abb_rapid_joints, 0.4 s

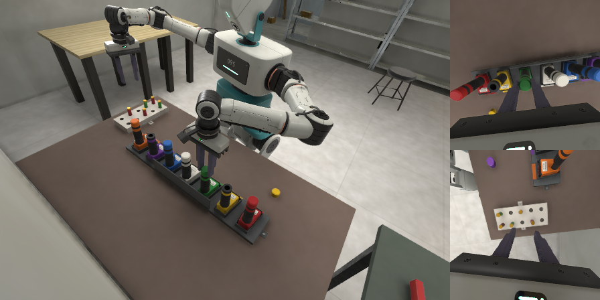R joints 110 54 -94 91 -78 103 -51, 479 -320 222, 0 0 -100, 100 -3 0, 51. L joints 100 53 -88 94 -83 99 56, 482 292 170, 0 0 -100, 23 -97 0, 32. Torso joints 299. Base. Camera 779 674 747, -50 -51 -70, -77 63 9
T_ROB_R: MoveAbsJ [110.3,54.3,-93.6,90.5,-77.8,102.5,-51.3], vmax, fine, tool0;
T_ROB_R: g_MoveTo 50.5;
T_ROB_L: MoveAbsJ [99.9,52.7,-88.5,94.3,-83.3,99.1,55.6], vmax, fine, tool0;
T_ROB_L: g_MoveTo 32.4;
Set_torso [299.1];
Set_base [0.0,0.0,0.0];

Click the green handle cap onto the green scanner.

T_ROB_R: MoveAbsJ [110.2,54.0,-93.7,90.0,-77.8,102.6,-51.4], vmax, fine, tool0;
T_ROB_L: MoveAbsJ [98.5,52.9,-88.8,94.4,-83.9,97.7,55.4], vmax, fine, tool0;
T_ROB_L: g_MoveTo 0.0;
Set_torso [298.2];
Set_base [-0.1,0.0,0.0];
